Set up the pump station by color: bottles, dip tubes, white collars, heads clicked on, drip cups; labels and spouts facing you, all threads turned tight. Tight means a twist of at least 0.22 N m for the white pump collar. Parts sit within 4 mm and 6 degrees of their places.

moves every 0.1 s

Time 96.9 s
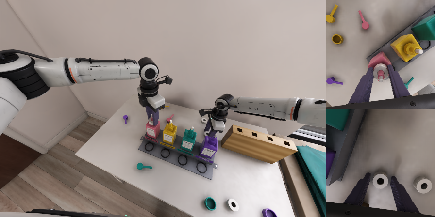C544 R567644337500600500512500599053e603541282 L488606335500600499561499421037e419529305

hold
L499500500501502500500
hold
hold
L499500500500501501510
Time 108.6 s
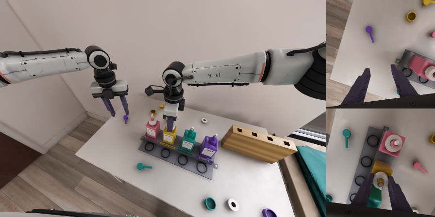C544 R509606326500600500531500595037e574518292 L448599340500600500599500513054e392525290

R500502499500559500500e496490498
R500502499500559500500
R500502499500558500500
R500502499500558500500
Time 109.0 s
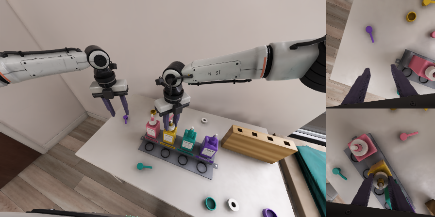C544 R509606326500600500593500536037e572514292 L448599340500600500599500513054e392525290

R500502499500559500500
R500502499500559500500e493488497
R500502499500558500500
R500502499499558500500
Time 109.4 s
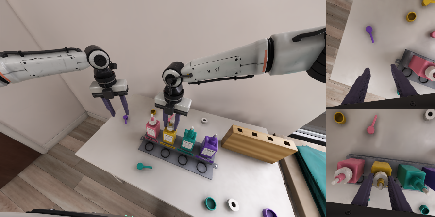C544 R509606326500600501587500450037e569509290 L448599340500600500599500513054e392525290

R500502499499559500500
R500502499500559500500
R500502499500558500500
R500502500500554500510e488487496
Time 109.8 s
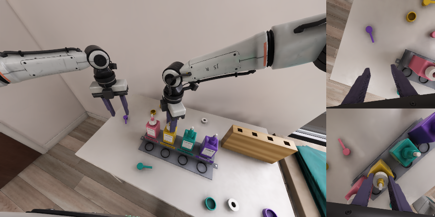C544 R509606325500600500516500401037e566505289 L448599340500600500599500513054e392525290

R500502500500534500500
R500502500500512500500
hold
hold
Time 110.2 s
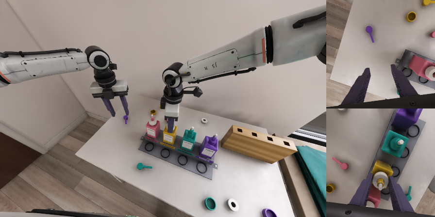C544 R509606325500600500486500401047e564503288 L448599340500600500599500513054e392525290

hold
R500499500500496500500
R500499500500477500500
R500500500500456500500
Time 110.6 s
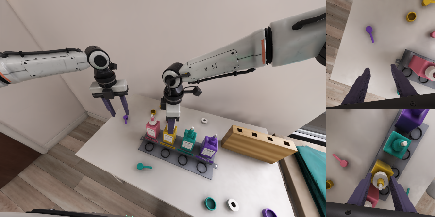C544 R509607325500600500502500400047e565504289 L448599340500600500599500513054e392525290

R500500500500447500500
R500500500500446500500
R500499500500446500500
R500500500500445500500
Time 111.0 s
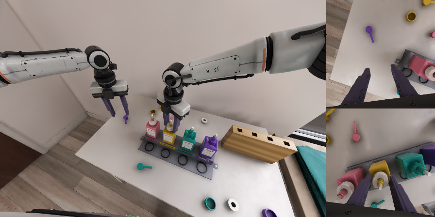C544 R509607325500600500567500426047e569509290 L448599340500600500599500513054e392525290

R500500500500445500500
R500500500500445500500
R500500500500446500500
R500500500500446500500e504506501
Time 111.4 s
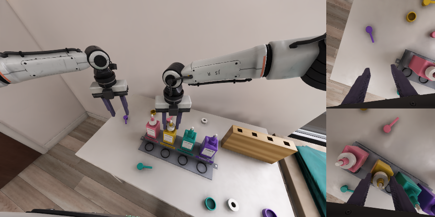C544 R509606325500600500599500511047e572514291 L448599340500600500599500513054e392525290

R500500500500445500500
R500499500500445500500
R500500500500445500500
R500500500500445500500
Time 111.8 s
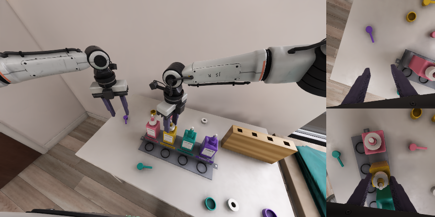C544 R509606325500600500557500582047e573518292 L448599340500600500599500513054e392525290

R500500500500446500500
R500500500500446500500
R500500500500445500500e500504501
R500500500500445500500
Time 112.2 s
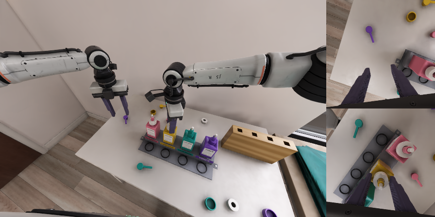C544 R509606325500600500477500597047e575520293 L448599340500600500599500513054e392525290

R500500500500445500500
R500500500500449500487
R500500500500469500500
R500500500500490500500
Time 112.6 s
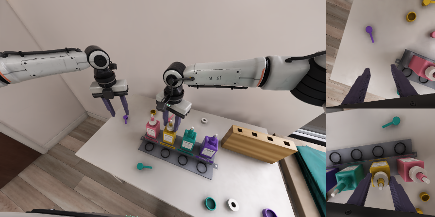C544 R509606325500600500421500561047e576523293 L448599340500600500599500513054e392525290

hold
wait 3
R500500500500500500495
hold
hold
